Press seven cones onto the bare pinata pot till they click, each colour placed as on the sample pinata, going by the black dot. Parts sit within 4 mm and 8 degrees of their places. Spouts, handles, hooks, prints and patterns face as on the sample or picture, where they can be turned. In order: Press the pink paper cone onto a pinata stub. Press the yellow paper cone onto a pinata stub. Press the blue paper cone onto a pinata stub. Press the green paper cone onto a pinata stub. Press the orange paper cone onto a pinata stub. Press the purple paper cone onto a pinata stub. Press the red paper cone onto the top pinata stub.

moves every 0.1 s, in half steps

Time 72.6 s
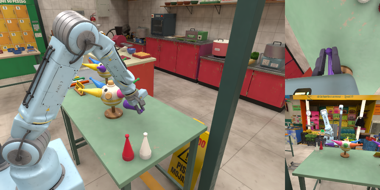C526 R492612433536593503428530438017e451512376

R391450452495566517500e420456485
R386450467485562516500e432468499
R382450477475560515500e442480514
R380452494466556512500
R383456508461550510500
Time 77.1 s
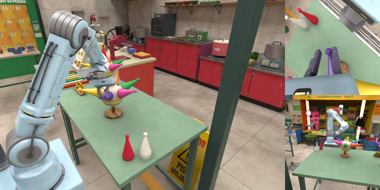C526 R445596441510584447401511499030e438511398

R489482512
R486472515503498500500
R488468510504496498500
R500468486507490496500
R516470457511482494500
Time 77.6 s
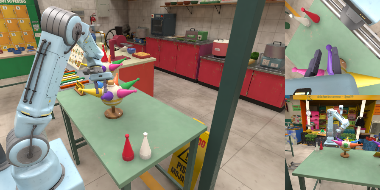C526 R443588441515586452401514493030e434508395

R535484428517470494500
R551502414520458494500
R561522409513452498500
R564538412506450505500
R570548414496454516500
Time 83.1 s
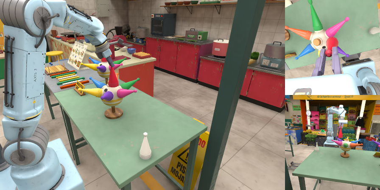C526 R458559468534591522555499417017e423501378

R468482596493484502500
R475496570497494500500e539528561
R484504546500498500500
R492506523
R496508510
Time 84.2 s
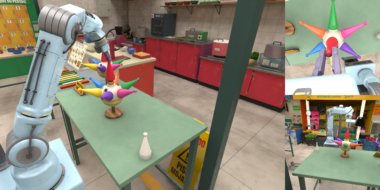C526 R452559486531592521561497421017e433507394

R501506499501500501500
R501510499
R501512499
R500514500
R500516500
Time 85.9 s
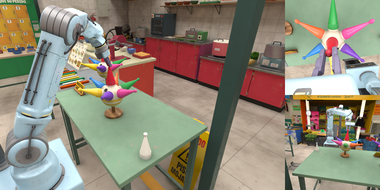C526 R452566486531592522561498421017e434508394

R500496500
R500496500500500500500
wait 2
R500498500500500500513
R501500499
hold
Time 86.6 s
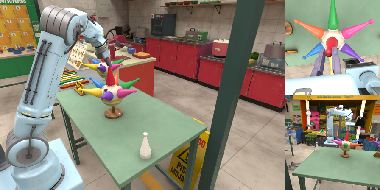C526 R452566485531592522561498421023e434508394

hold
hold
hold
hold
R500490494500500500540
R498476487500500500540
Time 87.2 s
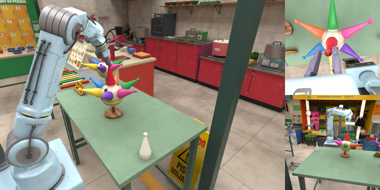C526 R452565485531592522561498421030e434508393

R495462482503498500540
R494454480506498500540
R495438485514498502540
R497424492521496506535
R497426492519496509500
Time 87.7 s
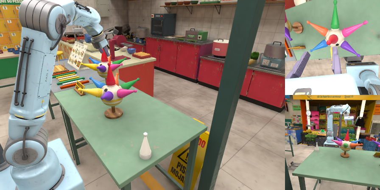C526 R451548480528590534563510423070e427503383

R498442493513496510500
R500464494507498507500
R498478496
R499490499
R500496500
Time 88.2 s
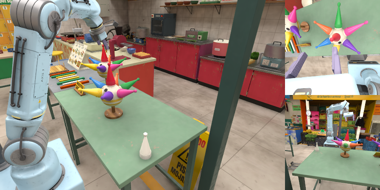C526 R450541479524589539564516425072e425501379

hold
hold
hold
hold
hold
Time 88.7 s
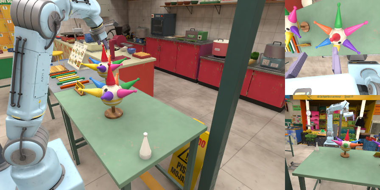C526 R451541479524589539564516425072e425501380

hold
hold
hold
hold
hold
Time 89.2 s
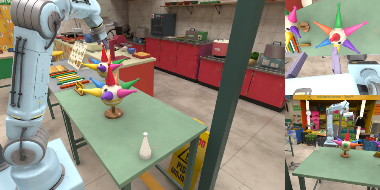C526 R451541479524589539564516425072e425501380

done
